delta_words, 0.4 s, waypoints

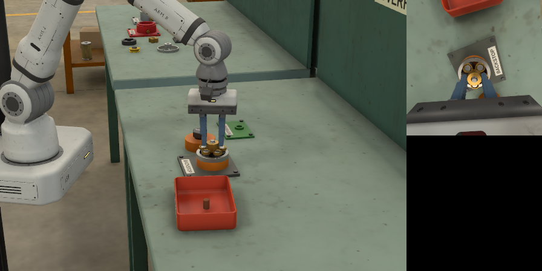R 21 610 1481, 0 100 -1, -100 0 8, 29. Camera 680, 0 37 93, 100 0 0

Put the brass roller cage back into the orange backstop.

R down 6 tipaway 0 close 29
